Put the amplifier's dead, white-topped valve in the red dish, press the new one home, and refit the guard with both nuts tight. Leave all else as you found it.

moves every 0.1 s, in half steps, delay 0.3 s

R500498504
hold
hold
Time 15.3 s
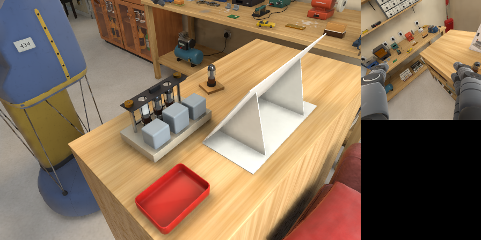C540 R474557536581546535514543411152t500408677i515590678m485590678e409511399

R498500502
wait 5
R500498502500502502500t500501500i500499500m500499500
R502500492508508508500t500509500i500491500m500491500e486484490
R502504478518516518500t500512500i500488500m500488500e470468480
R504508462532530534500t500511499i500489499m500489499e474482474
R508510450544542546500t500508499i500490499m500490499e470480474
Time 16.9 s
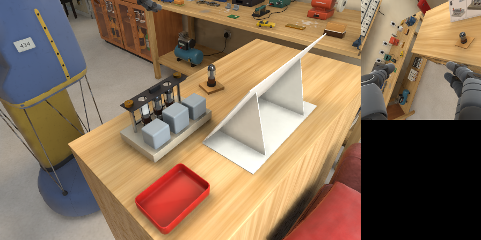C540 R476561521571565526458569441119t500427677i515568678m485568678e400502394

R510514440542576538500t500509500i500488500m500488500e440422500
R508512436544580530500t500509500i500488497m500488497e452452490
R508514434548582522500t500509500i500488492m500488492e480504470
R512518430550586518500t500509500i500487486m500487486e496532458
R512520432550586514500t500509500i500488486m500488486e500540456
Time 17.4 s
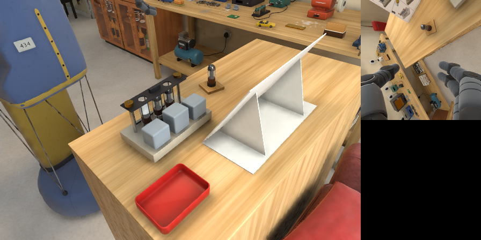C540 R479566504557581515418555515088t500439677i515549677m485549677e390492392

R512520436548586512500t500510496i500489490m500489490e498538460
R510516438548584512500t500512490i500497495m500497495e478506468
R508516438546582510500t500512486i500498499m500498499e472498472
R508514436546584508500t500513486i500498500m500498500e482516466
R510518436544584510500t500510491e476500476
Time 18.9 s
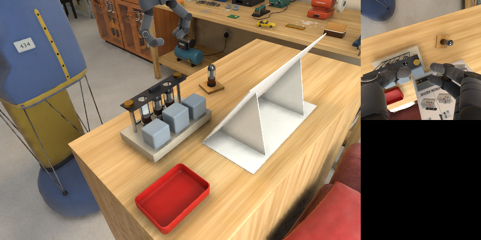C540 R488583446513599501596488526038t500469659i515529660m485529660e381484391

R500510498498516506500e514498524
hold
R498498504
hold
hold
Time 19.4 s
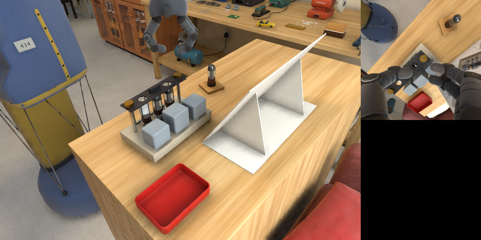C540 R488588442500600501600500495036t500470658i515529660m485529660e386482399

hold
hold
hold
R498496506
hold
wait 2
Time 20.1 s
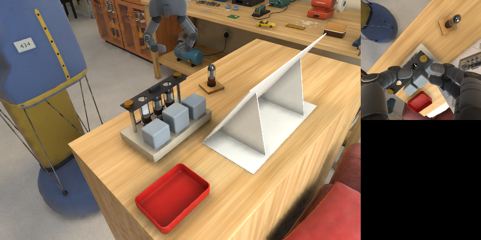C540 R488588442500600500600500495036t500470658i515529660m485529660e386482399

R502512504500504500500
R504526504500510500500
R506548506498518500500
R508560508498524500500
R506566510500524500500e530544486
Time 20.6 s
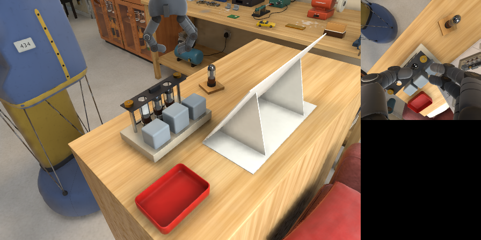C540 R489590443500600500600500493036t500470658i515529660m485529660e388484398

R506558508500520498500
R502544506498512498500
R500532504
R500526504
R500522504
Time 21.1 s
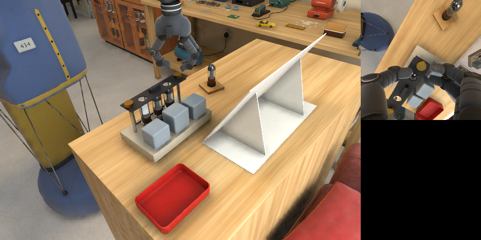C540 R491606444500600500597500474036t500470658i515529660m485529660e394494395

R500514502
hold
hold
hold
hold
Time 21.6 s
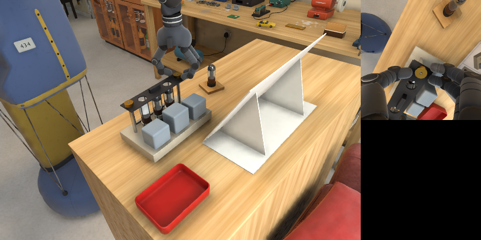C540 R491612444500600499596500474036t500470658i515529660m485529660e396497394

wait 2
Rt500504500i500495500m500495500
hold
R498498502t500504500i500495500m500495500
Rt500503500i500495500m500495500
Ri500495500m500495500
Rt500503500i500495500m500495500
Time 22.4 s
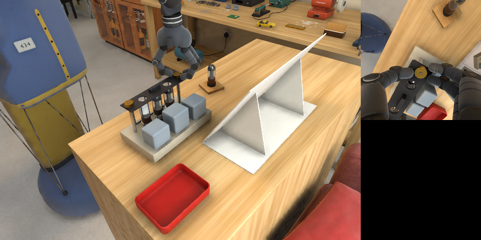C540 R491612444500600499596500474028t500474658i515524660m485524660e396497394

Rt500503500i500495500m500495500
Rt500504500i500495500m500495500
Rt500499500i500495500m500495500
Rt500502499i500498499m500498499
Rt500507496i500495497m500495497
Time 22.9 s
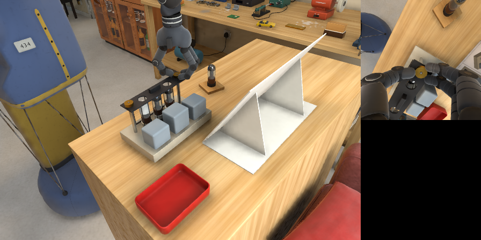C540 R491612444500600499596500474017t500477659i515517661m485517661e396497393

Rt500512494i500492495m500492495
R500496502500492500500t500513494i500491495m500491495
R500496502502476500500t500513494i500489495m500489495e500494506
R500496502502452500500
R500496502500424500500e496476520
R500496502500404500500
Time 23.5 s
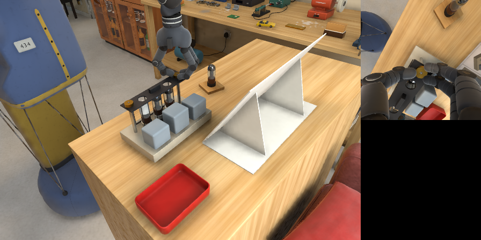C540 R491612444500600500598500482014t500479658i515515659m485515659e395496394

R500496504500400500500e494468532
R500496502500398500500
R500496502500396500500e492466536
R500496502500396500500
R500496502500394500500e492468538
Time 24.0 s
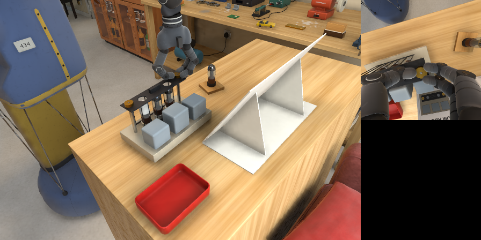C540 R491612444500600500579500562013t500479658i515515660m485515660e393488401

R500496504500396500500
R498496502500396500500e494470542
R498498502500396500500
R498496504500394500500e494472546
R498496502500390500500
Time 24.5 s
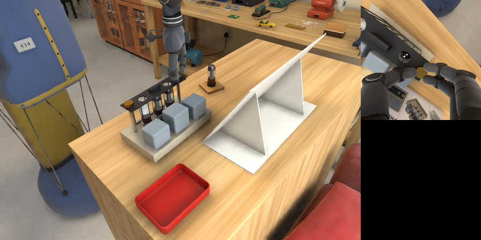C540 R491612444500600500491500600013t500479658i515515660m485515660e391478412

R498498502500390500500e494476550
R498496502500390500500
R498496502500390500500e498480554
R498498502502390500500
R498496502500394500500e500486552
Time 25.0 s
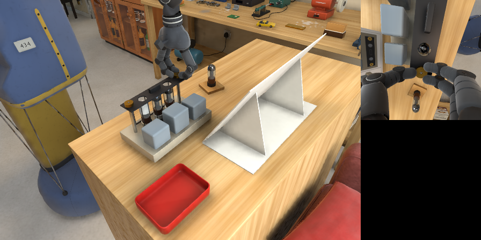C540 R491612444500600499410500544013t500479658i515515660m485515660e388470426

R498496500500402500500
R498496502500404500500e502498522
R498496500500404500500e504504502
R498496500500404500500e504504496
R498496500500406500500e506504496
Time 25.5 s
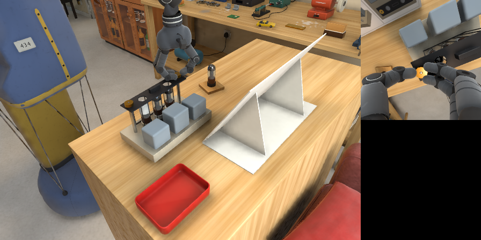C540 R491612444500600500413500450013t500479658i515515660m485515660e388466439

R498496500500406500500e506506494
R498496500500404500500e506506494
R498496500500406500500e506506496
R498496500500406500500e506506496
R498496500500404500500e506506496
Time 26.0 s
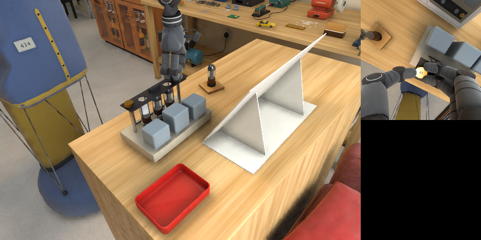C540 R491612444501600500486500401013t500479658i515515660m485515660e387466438

R498496500498418500500e506506498
R500496500498456500500
hold
R500496500500500500500
hold
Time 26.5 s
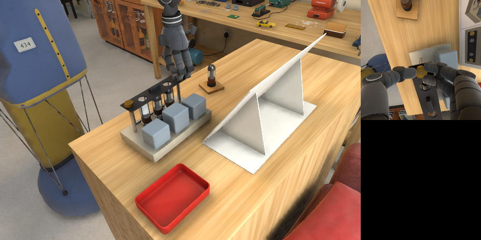C540 R491612444500600500556500417013t500479658i515515660m485515660e387466439

Rt500508497i500493497m500494497
R500496500500506500500t500501500i500499500m500499500e506508484
R500498500500516500500t500499500i500501500m500501500e506514464
R500498500500532500500t500498499i500502499m500502499e508522442
R498498500498552500500t500497499i500504499m500504499e510528430
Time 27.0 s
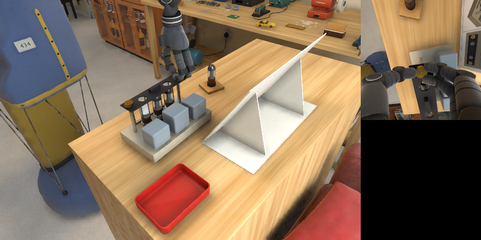C540 R491612444500600500555500417014t500479659i515515661m485515661e387466437

R498500502498578500500t500495500i500508500m500508500
R500498504500598500500i500508500
R500498504500604500500t500497500i500505500m500504500
R500498504498606500500t500501500
R500498504498606500500t500502500
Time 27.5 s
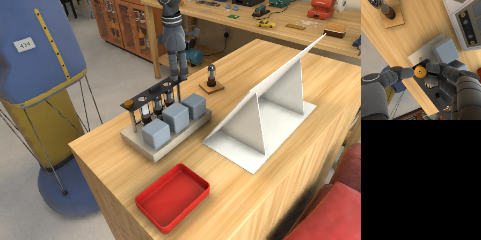C540 R491612444500600501500501400027t500473659i515523660m485523660e388472421

R500498504500606500500t500503500i500499500e514534460
R498498502500604500500
R498498504498604500500t500501500
R500500504498604500500
R500500504500604500500
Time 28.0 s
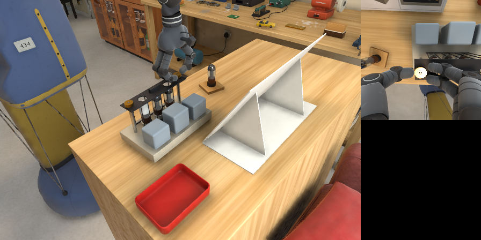C540 R491612444501600500415501447027t500475658i515524660m485524660e390480408

R500500502500606500500e516538470
R498498502500606500500
R500496504498602500500
R500498504500598502500e516536480
R500500504500592500500e512522492
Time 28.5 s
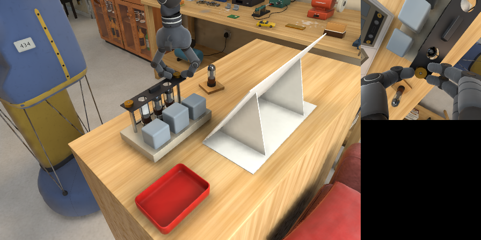C540 R491612444501600500409501542026t500475659i515523660m485524660e393490398

R498498504500586500500
R498498504500588500500
R500498502500594500500e514534484
R500500502500600500500
R500498504500600500500
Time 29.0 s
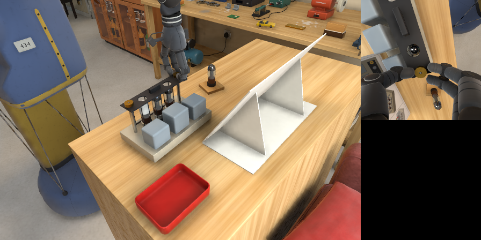C540 R491612444501600500474500597026t500475659i515523660m485524660e396498392

R500498502500602500500e514534486
R500498502500600502500
R498498504498598500500
R500498504498598500500e512532488
R500498504500596500500
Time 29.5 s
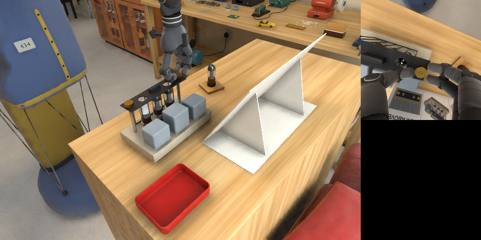C540 R491612444500600500564500577026t500475659i515523660m485524660e398506388

R498498504500596500500e510528490
R498500504500590500500
R500498502500556500500
hold
hold
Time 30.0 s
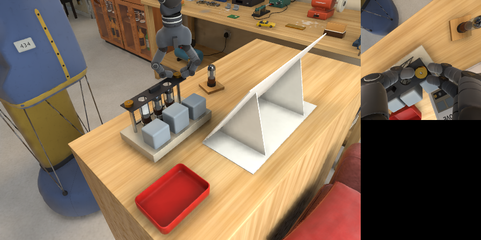C540 R491612444500600500600500498026t500475659i515523660m485524660e400514384

hold
Rt500505500i500495500m500495500e500496504
Re498486508
Rt500499500i500495500m500495500
Rt500498500i500495500m500495500
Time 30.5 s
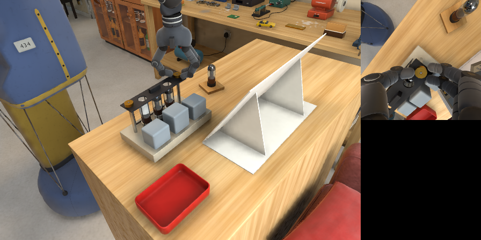C540 R491612444500600500600500490024t500476659i515523660m485523660e400514384

Ri500495500m500500499
R500498502i500495500m500501500
R498498502498492500500t500504499i500499499m500498499e498488506
R498498502498476500500t500507497i500498498m500495498e500492506
R498498504500452500500t500508496i500496497m500494497
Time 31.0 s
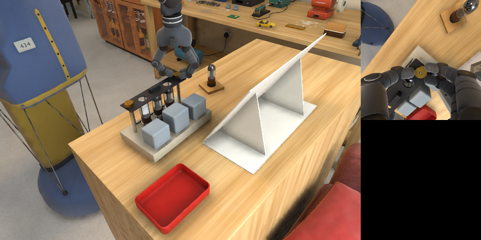C540 R491612444500600500600500490020t500475659i515516661m485519660e400512385

R500500502500424500500t500505497m500495498
R500498502500408500500t500506497m500494498e494476514
R500496504500402500500t500507497i500495497
R500496504500400500500i500494497
R500498504500402500500t500509497i500493497m500494498e494472516
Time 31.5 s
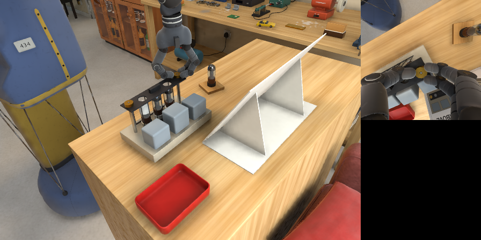C540 R491612444500600500590500543016t500478658i515516659m485516659e399507387

R500496504500400500500
R498496504500402500500
R500498504500402500500e492472522
R500498504500402500500
R498496504500400500500
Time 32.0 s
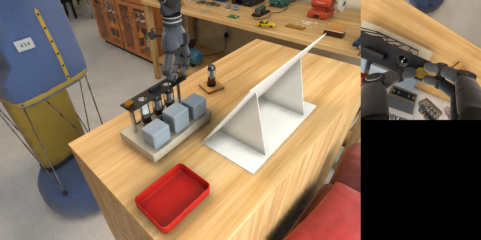C540 R491612444500600500519500598015t500478658i515516660m485516660e396499391

R498498504500400500500e494468528
R498498504500398500500
R498498504500396500500
R498498504500394500500e494468536
R498498504500396500500
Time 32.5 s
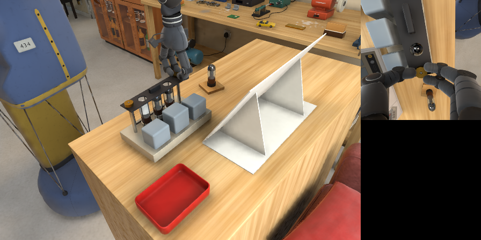C540 R491612444500600500432500573015t500478658i515515660m485516660e393490399

R498498504500396500500
R498498504500396500500e494470540
R498498504500392500500
R498496504500392500500
R498496504500390500500m500493497
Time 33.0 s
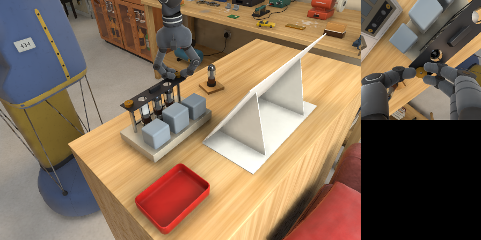C540 R491612444500600500401500483015t500478658i515516660m485516660e391480409

R498498504500392500500e494472552
R498498502500390500500
R498496502500390500500
R498496502500392500500
R498496502500392498500
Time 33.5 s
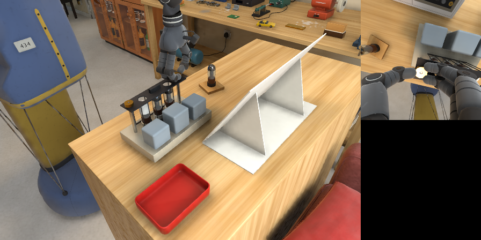C540 R491612444500600500464500407014t500479658i515516660m485516660e389472423

R498496502500392498500e500484558
R498496502500404500500
R500496502500446500500
R500498502
hold
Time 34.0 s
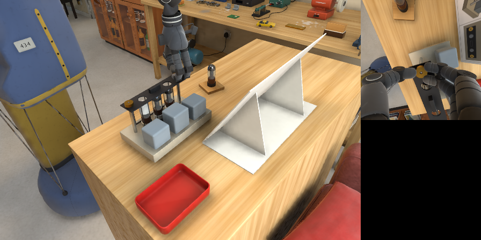C540 R491612444500600500558500418014t500479658i515516660m485516660e387466438

hold
R500498502500504500500t500505498i500495497m500495497e506506490
R500498502500510500500t500501499i500499499m500499499e506510476
R500498502498524500500t500499500i500501500m500501500e508518450
R500498502498544500500t500498500i500503500m500502500e508528432
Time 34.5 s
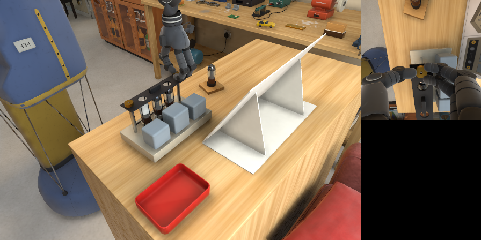C540 R491612444500600500563500423014t500479658i515516660m485516660e387466438

R498498502500572500500t500497500i500504500m500503500
R498498502500594500500t500495500i500507500m500507500
R500498504498604500500t500495500
R500498504498608500500t500497500m500504500
R500498504500608500500t500501500
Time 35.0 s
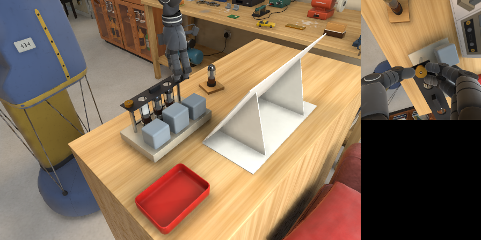C540 R491612444500600500516500401023t500475658i515520660m485520660e388472423

R500498502500608500500
R500498502498608500500t500502500
R498500504498608500500e516536464
R498500504498604500500t500501500
R500498502500602500500
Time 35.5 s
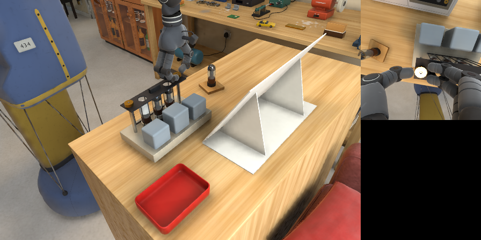C540 R491611444500600500424500435028t500474658i515524660m485524661e391481408

R500498502500602500500
R500498502500602500500e516536474
R500498504498604500500
R498498504498600500500
R498498502500596500500e512526486
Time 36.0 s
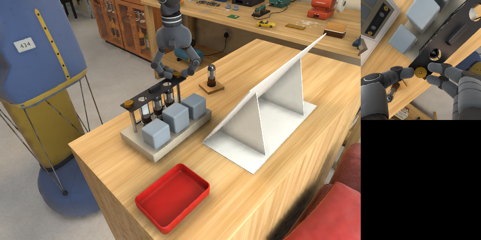C540 R491611444501600501404501528027t500475658i515524660m485524661e393490398

R500500502500588500500
R500498504500586500500e512526488
R500500504500590500500
R500498502500594500500
R500498502500596500500e514534484
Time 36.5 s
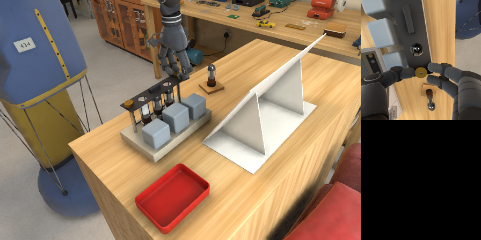C540 R491611444501600500461500592027t500475658i515524660m485524661e395497393

R498498502500596500500
R498498504500598500500
R500498504500598500500e512532488
R500498504500598500500
R498498504500598500500
